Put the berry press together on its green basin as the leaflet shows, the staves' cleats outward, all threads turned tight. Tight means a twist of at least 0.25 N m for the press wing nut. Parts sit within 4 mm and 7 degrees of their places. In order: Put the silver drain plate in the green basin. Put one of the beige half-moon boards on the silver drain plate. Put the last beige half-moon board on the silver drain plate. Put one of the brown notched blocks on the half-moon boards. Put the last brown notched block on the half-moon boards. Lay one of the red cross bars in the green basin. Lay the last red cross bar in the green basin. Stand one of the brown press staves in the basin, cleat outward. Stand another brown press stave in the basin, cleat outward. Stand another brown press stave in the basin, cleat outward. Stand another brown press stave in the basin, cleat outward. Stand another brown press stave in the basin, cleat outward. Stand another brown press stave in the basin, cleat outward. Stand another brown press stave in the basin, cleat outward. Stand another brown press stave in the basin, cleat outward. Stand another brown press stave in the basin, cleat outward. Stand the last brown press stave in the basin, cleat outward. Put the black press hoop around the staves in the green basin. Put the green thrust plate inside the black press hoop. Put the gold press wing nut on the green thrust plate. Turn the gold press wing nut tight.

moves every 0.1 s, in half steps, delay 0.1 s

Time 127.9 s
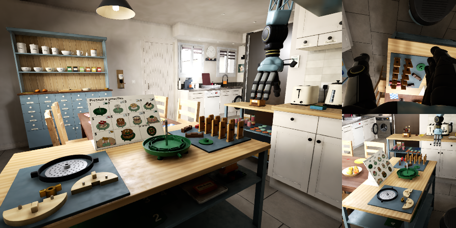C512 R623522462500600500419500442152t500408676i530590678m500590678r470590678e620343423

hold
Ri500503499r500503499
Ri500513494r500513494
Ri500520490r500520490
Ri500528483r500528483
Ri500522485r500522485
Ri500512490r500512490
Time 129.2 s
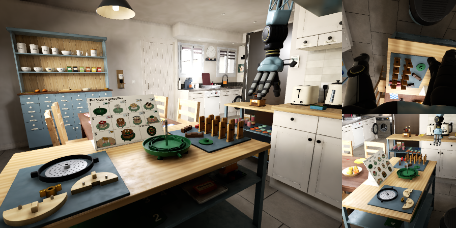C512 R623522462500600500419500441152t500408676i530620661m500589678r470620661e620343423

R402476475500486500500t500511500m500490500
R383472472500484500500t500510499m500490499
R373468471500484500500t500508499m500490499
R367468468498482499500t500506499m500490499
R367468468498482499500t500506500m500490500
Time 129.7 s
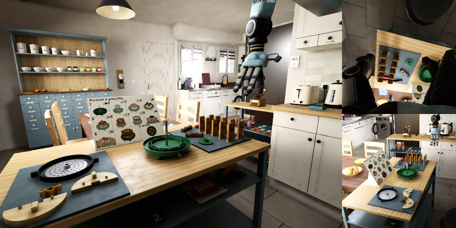C512 R598516457500600501426501432126t500423676i530619662m500573678r470619662e602336421

R367468468500482500500t500507500m500489500
R367470468499482502500t500508500m500488500
R367472470499482502500t500508500m500488500e409478470
R367478468499482502500t500509500m500488500
R363484468500482500500t500509500m500489500
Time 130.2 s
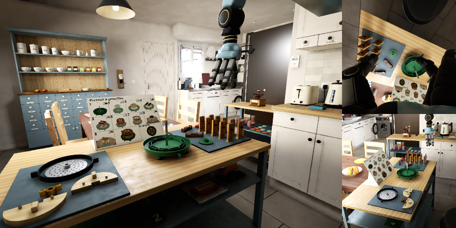C512 R564508449500600500438500422101t500432676i530619662m500556678r470619662e577329415

R365490469500482500500t500509500m500488500
R365492469500482500500t500509500m500488500
R365496469499482502500t500509500m500488500
R363498468499482502500t500509500m500490500
R365500469499482502500t500509500m500495500
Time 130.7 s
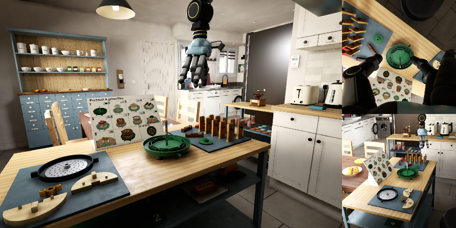C512 R529505441500600501451501413072t500444676i530619662m500539678r470619662e554327407

R365500469500482500500t500511500m500497500
R365500469500482500500t500512500e422518472
R363500468500482500500t500512500e424522473
R363502468499480502500t500503499i500505496m500494499r500505496e431524477
R365500469499480502500t500512497i500502498m500478494r500502498e434528479
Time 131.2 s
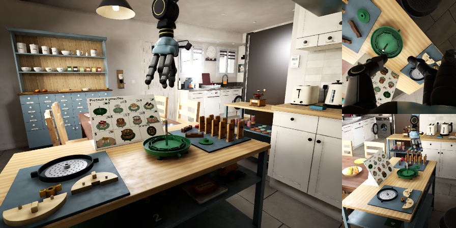C512 R494505433501600500466500406051t500459676i530619662m500533678r470619662e534332401

R365502469499482502500t500502500i500505495m500501500r500505495e436530480
R363502468502482501500t500503500i500504496m500501501r500504496e436534480
R363502468502482501500t500500501i500503497m500512503r500503497e435538481
R363502468502482501500e438540481
R365504469499482502500e437546482
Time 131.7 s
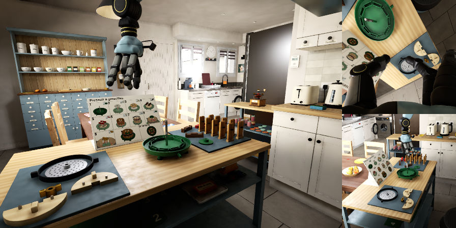C512 R459505425501600500482500402041t500464675i530619662m500528677r470619662e517340396

R365506469499482502500i500507494r500507494e437552482
R363504468501482503500
R363506468501482503500i500508493r500508493
R365504469501482503500i500503497r500503497
R371504470502484501500
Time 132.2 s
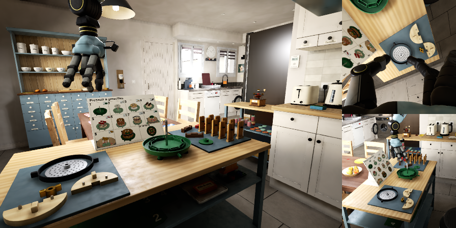C512 R424506417500600500498500400044t500465676i530624658m500532678r470624658e501355391

R379504472502484501500
R402506475501486503500
R430504483499490502500
R461502493
hold
